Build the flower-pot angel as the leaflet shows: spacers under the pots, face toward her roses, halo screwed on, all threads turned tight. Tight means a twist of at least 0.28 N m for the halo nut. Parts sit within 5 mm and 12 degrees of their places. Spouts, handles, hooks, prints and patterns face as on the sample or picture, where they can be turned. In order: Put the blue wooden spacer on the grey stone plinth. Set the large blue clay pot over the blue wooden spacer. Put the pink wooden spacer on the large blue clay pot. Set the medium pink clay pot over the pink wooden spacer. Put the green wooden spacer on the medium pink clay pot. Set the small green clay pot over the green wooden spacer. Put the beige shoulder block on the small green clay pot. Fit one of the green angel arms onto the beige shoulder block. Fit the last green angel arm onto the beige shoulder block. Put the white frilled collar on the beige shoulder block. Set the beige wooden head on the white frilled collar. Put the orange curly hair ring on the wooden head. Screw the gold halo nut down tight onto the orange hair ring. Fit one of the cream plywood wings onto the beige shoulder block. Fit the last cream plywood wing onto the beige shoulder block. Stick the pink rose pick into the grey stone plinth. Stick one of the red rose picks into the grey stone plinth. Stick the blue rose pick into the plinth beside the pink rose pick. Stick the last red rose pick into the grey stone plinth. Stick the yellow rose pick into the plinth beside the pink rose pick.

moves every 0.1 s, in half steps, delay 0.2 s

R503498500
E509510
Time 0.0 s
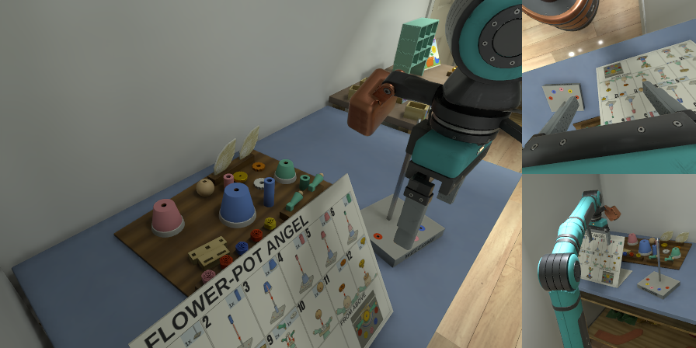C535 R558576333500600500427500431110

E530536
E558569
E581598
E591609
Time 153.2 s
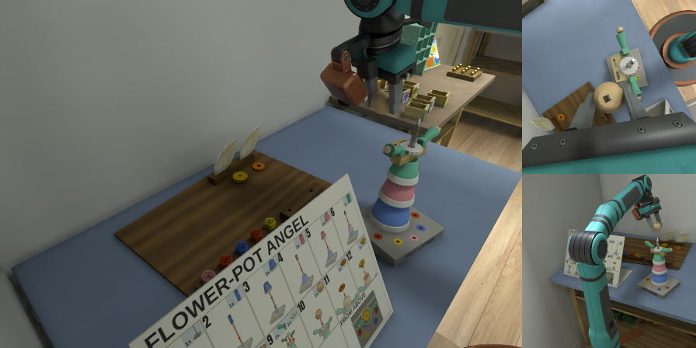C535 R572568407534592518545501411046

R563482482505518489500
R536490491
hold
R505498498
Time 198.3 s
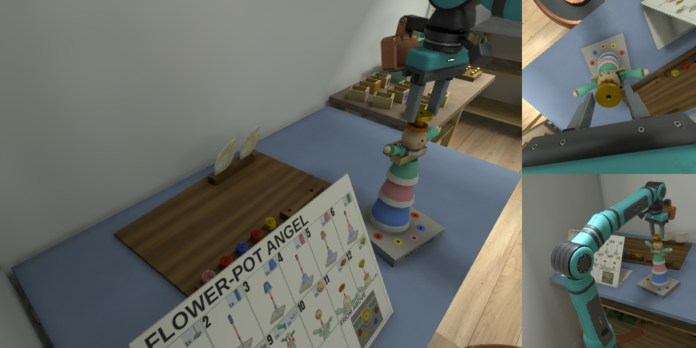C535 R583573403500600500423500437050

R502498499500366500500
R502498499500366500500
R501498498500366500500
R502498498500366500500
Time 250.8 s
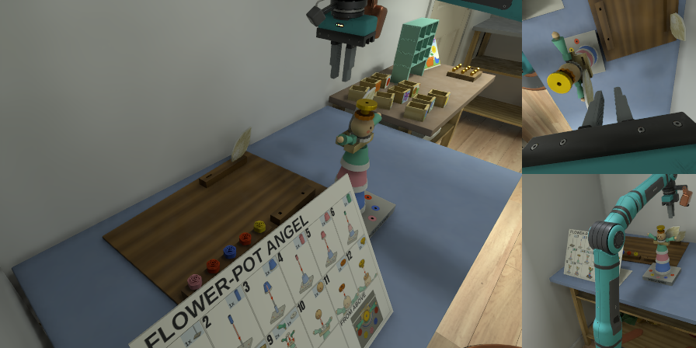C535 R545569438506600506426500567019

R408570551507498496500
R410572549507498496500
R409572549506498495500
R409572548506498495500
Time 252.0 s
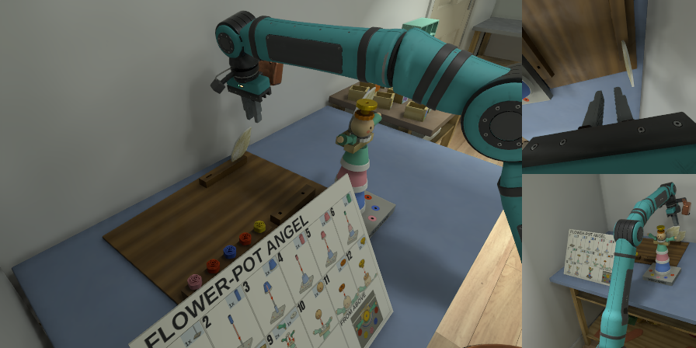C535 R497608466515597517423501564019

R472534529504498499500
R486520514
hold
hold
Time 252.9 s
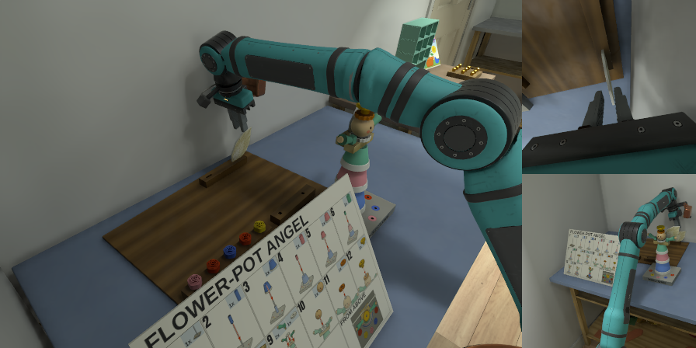C535 R491617471516597520422500563019

R502552499
R502548499
R503538497
R502528499
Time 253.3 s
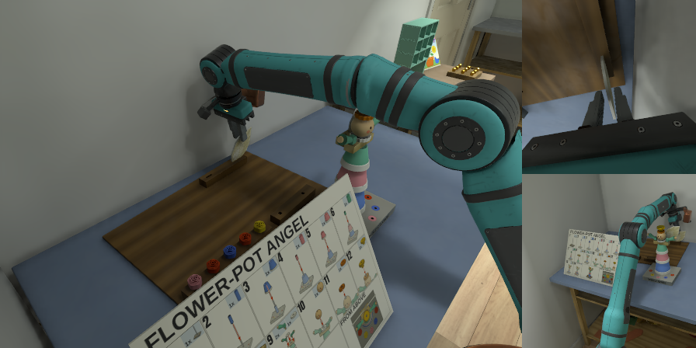C535 R490626471516597520422500563019

R502514499
R502504499
hold
R502498499500500500481
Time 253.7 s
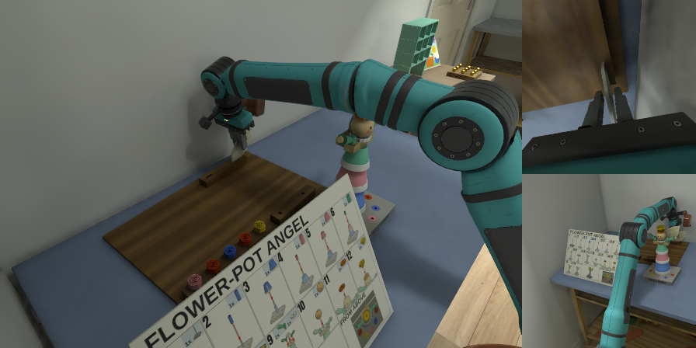C535 R490632471516597520422500563019

hold
hold
hold
hold
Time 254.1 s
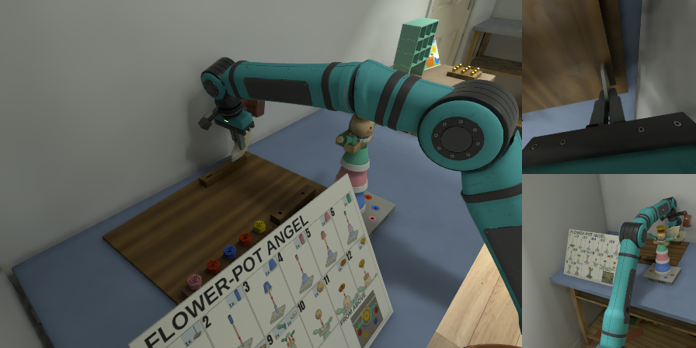C535 R490632471517597520422500563004

hold
R503478500
R503460500
R504444499500498500500
R506444495500492500500
R511450491502482499500
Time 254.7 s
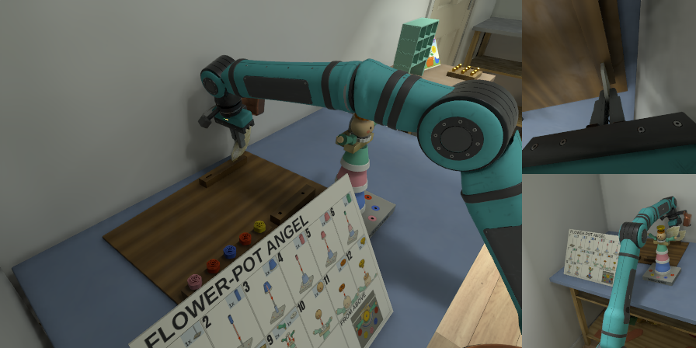C535 R490627471516597520422500563004

R514454486502470499500
R521456482500460500500
R523454480501456502500
R525456479501454502500
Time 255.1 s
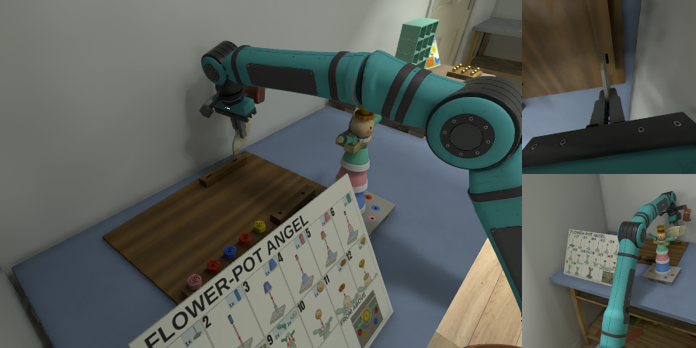C535 R492620470515596522415500553004

R524456477501454502500
R526460474500454500500
R527462472500454500500
R528464470500452500500
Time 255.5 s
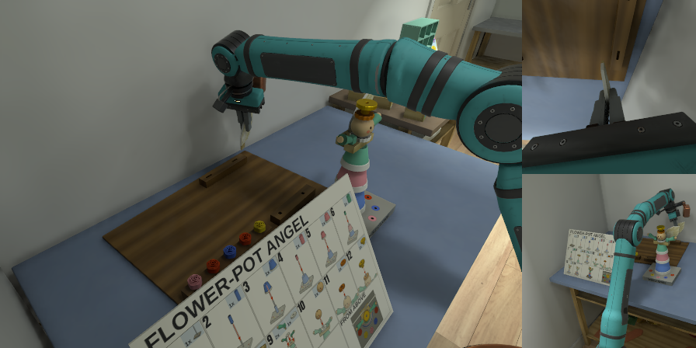C535 R496612465506596526403500524004

R529466471500452500500
R531468469500452500500
R531468469500454502500
R532472468500454502500
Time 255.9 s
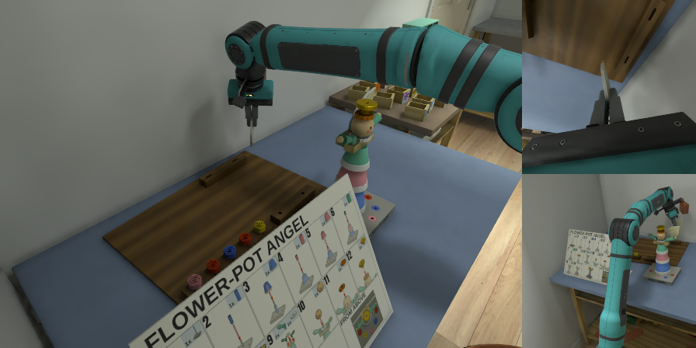C535 R500607461500596527400500499004

R532470468500454502500
R531472467500454500500
R532472467500454500500
R530472468500452500500
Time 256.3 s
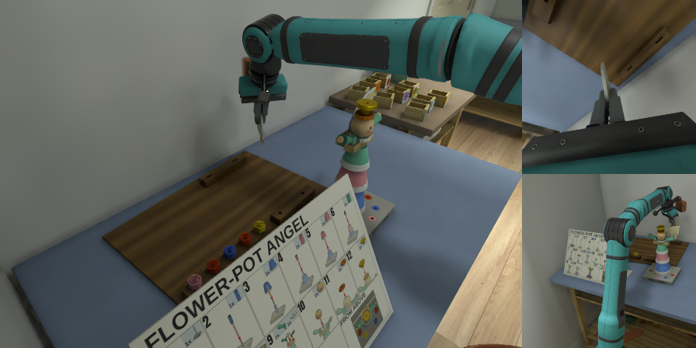C535 R505602455492596526404500470004

R531472468500452500500
R531470466500452500500
R533472466500454500500
R532470466499454502500
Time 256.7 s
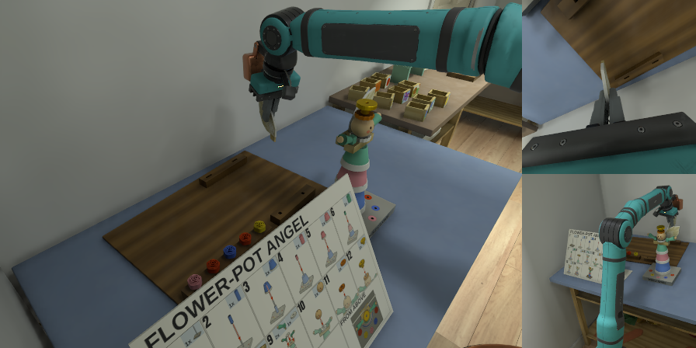C535 R511598450485596522417500444004

R534472466499454502500
R533472466499454501500
R533472465500454500500
R531472466500452500500
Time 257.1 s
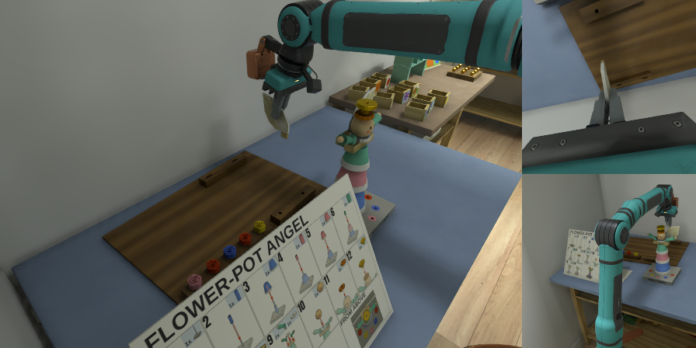C535 R516593444479596517436499423004

R532472464500452500500
R533470465500452500500
R534470464500454500500
R534472466500454500500
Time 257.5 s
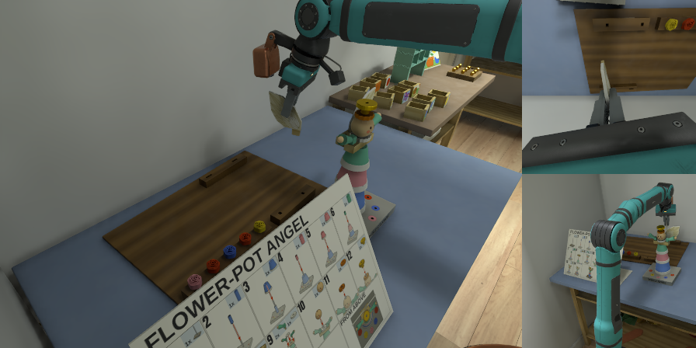C535 R521588438475596510461500408004

R533472465500454500500
R533472464500454500500
R533474465500454500500
R533474465498452500500
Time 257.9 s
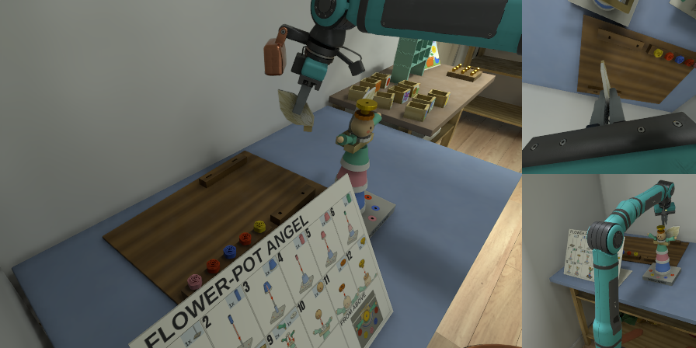C535 R527584432473596503488500401004

R536476466498452500500
R534480466498452500500
R535484465500454500500
R534486464500454500500
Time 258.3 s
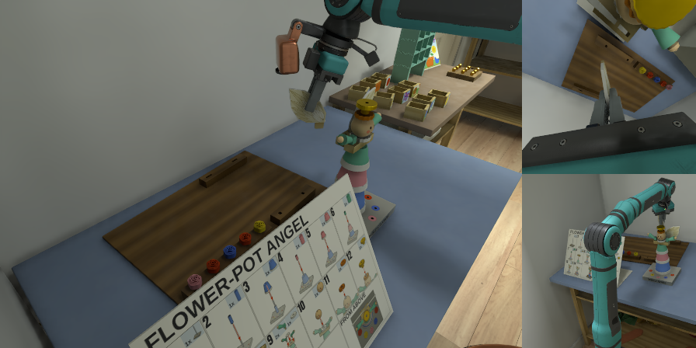C535 R533580426473596495517500402004

R535490464500454500500
R536494464500452500500
R535498465500454500500
R533498468500456500500
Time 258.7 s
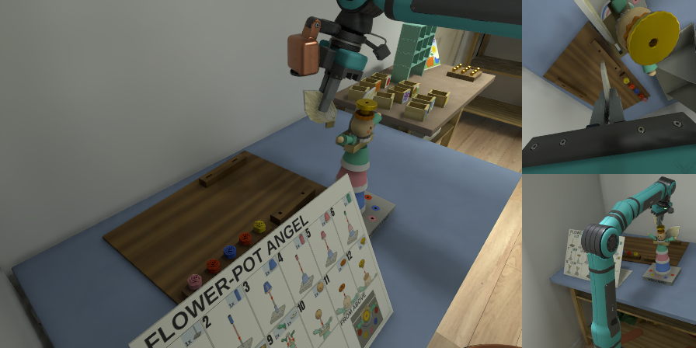C535 R539578419476596487548500412004

R530500472500462500500
R524502478498470499500
R518502481498478499500
hold
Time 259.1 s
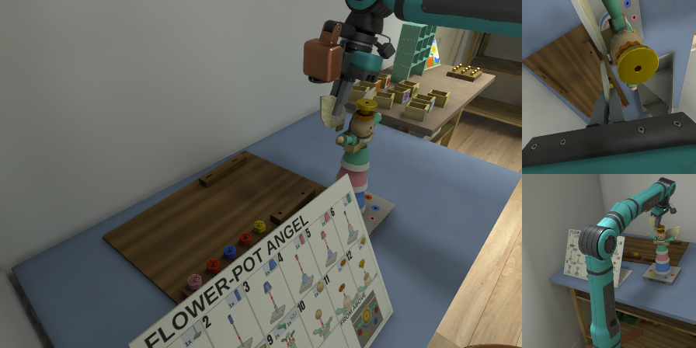C535 R544578415479596482566500425004

R506498494500494500500
hold
R501498499
hold
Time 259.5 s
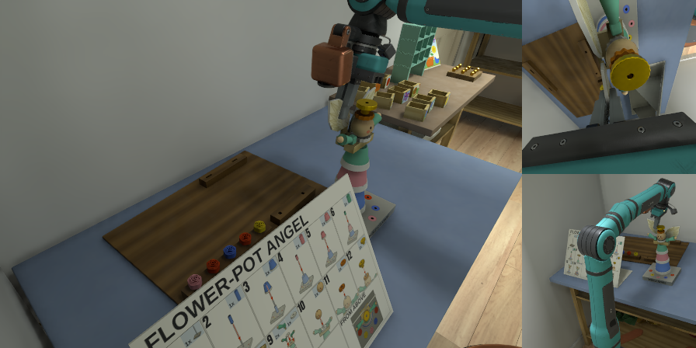C535 R546579413481596480572500430004

hold
R501504499
R503512500
R503516500
R503516500
hold
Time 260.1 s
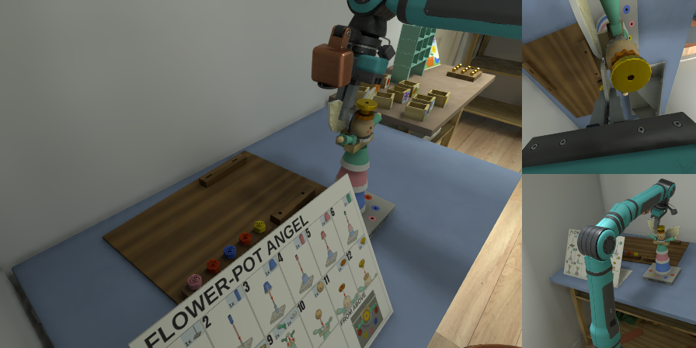C535 R546581413481596480572500430004

hold
hold
R500508497
R500516497
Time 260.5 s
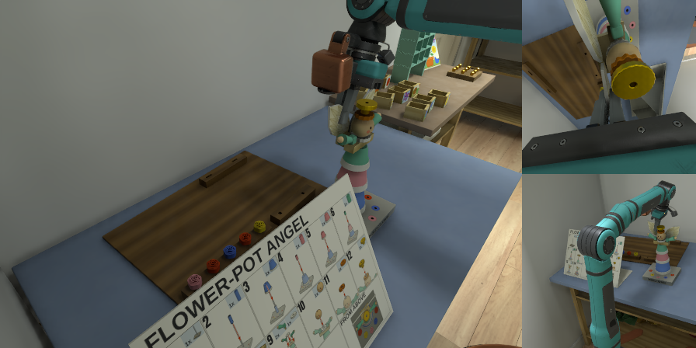C535 R546582414481596480572500430004

R501522499
R501526499
R501526499
R501530499500500500500
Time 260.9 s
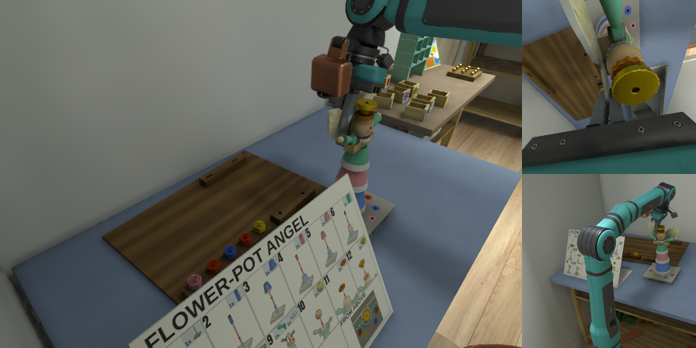C535 R546584413481596481572500430004

R501532499
hold
hold
R499522499
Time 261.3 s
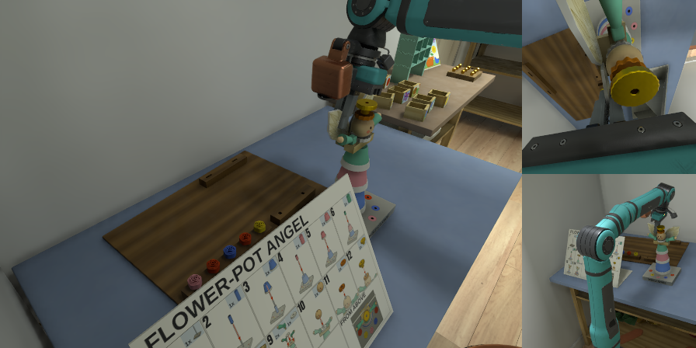C535 R546584413481596482572501430004

R499514499
R500506500
R501498499
R501496499
hold
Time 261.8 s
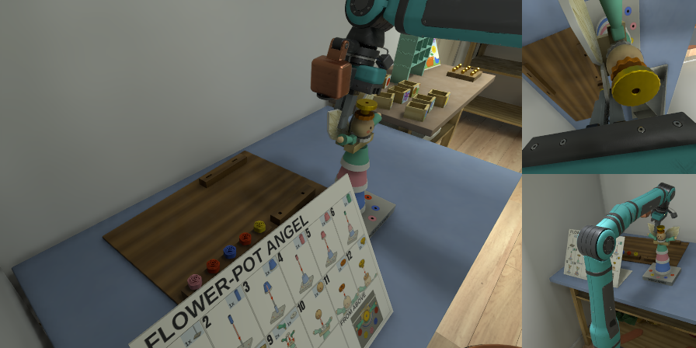C535 R546584413482596480572499430004

hold
hold
hold
R501498499
R501498499500500500510
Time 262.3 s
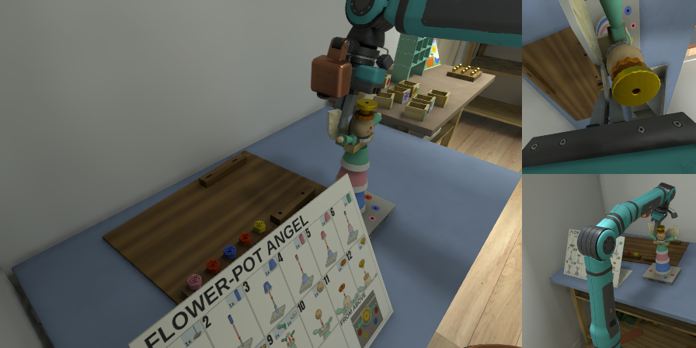C535 R546584414481596480572500430004

R501498499500500500509
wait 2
R501494499
R501478499
R501458499
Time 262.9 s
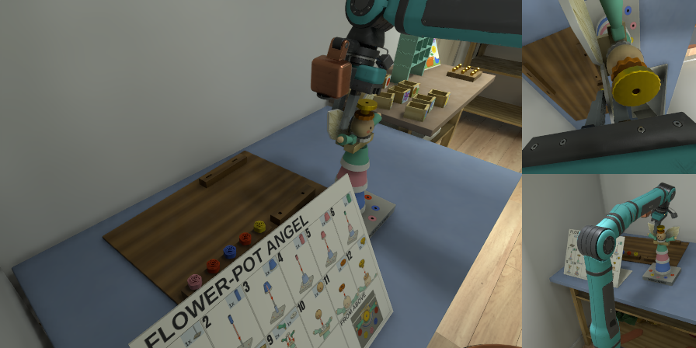C535 R546584414481596480572500430013

R501434499
R500420497
R499410496
R492414489500500500525
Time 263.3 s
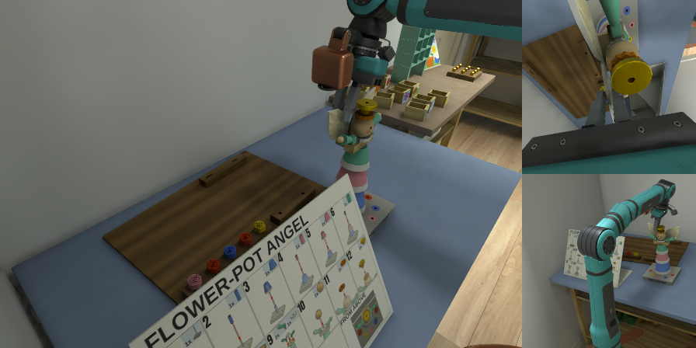C535 R546575414481596480572500430013

R469442469504500496500
R441478446509502492500
R422518426511502489500
R414542419513502487500
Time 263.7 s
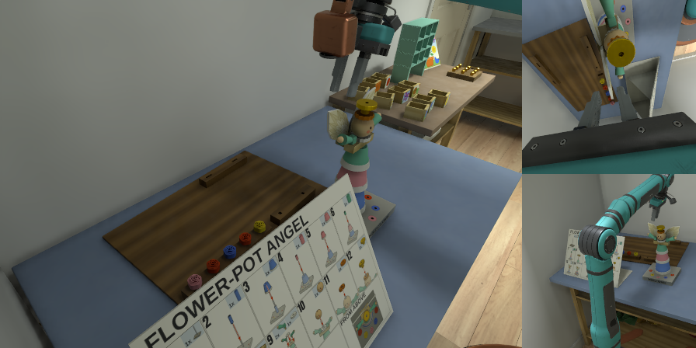C535 R543564411482597481571500430038

R414556419514502486500
R415562421514502486500
R415564421514504486500
R417562421513504487500
